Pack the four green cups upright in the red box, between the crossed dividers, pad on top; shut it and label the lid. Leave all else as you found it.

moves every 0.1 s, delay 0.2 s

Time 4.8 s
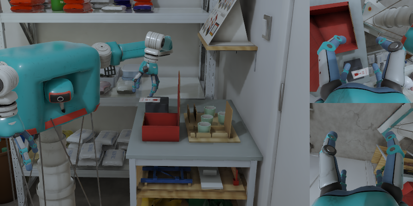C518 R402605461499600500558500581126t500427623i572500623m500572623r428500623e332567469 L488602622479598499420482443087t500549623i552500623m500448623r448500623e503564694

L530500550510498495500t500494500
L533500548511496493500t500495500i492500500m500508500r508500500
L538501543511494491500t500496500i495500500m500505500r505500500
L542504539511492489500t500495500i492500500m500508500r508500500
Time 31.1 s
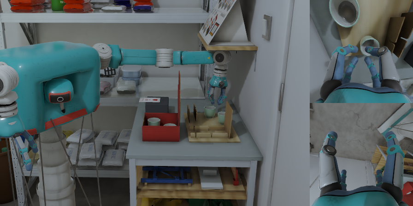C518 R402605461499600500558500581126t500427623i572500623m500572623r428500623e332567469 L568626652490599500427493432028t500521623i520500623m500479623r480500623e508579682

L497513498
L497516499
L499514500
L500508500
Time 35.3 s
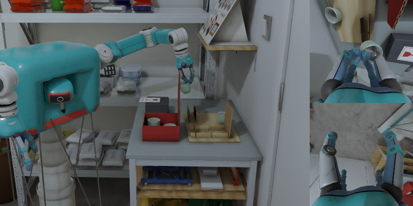C518 R402605461499600500558500581126t500427623i572500623m500572623r428500623e333567469 L530598649518598505431516429001t500506623i508500623m500491622r494500622e489556711

L458504461496508510500
L465511455495508507500
Re500501500 L471516451495506506500e525519465
L478520449497502506500e525518459
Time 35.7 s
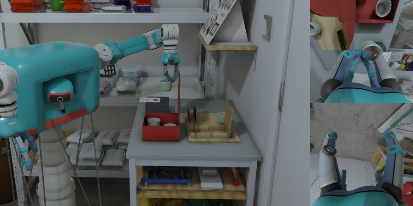C518 R402605461499600500558500581126t500427623i572500623m500572623r428500623e332567469 L511598635500600498426499433001t500506623i508500623m500491622r494500622e498565702

L483522448499498506500
L490524447501496505500e521521448
L494523449502495503500e516512447
Re499497501 L496520458503496501500e510509455
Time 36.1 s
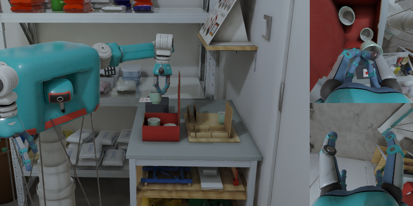C518 R402605461499600500558500581126t500427623i572500623m500572623r428500623e333568468 L502607612491600495425490434001t500506623i508500623m500491622r494500622e508573682

L498515470503497500500
L499507485502498500500
Lt501473478i465501468m501534468r533501468
Lt501473478i465501468m501534468r533501468
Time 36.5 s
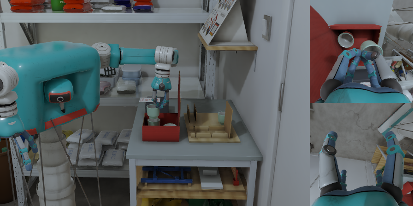C518 R402605461499600500558500581126t500427623i572500623m500572623r428500623e332567469 L501615596490599500429493430001t500506623i508500623m500491622r494500622e511576667

L500498501t501473478i465501468m501534468r533501468
L500500501t501473478i465501468m501534468r533501468
L498507501t501473478i465501468m501534468r533501468
L496516502t501473478i465501468m501534468r533501468
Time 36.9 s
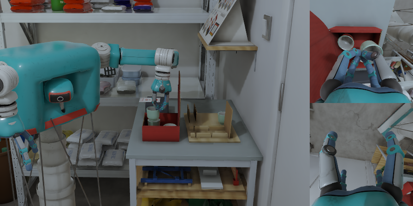C518 R402605461499600500558500581126t500427623i572500623m500572623r428500623e332567469 L501616596490599500430493429001t500506623i508500623m500491622r494500622e511577667

L497524501t501473478i465501468m501534468r533501468
L498528500t501473478i465501468m502534468r533501468
L499526500500501500500t501473478i465501468m502534468r533501468
L499521501t501473478i465501468m502534468r533501468
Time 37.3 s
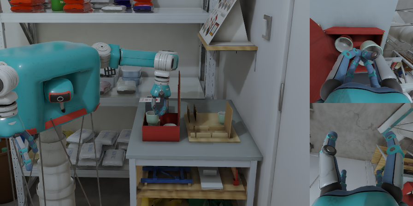C518 R402605461499600500558500581126t500427623i572500623m500572623r428500623e332567469 L500624596490599500430493429001t500506623i508500623m500491622r494500622e511582668

L500516501t501473478i465501468m502535468r533501468
L500511500t501479485i471501478m501528478r527501478
L500505500t500492496i489500494m501511494r510500494
Lt500501500i501500500m500499500r499500500
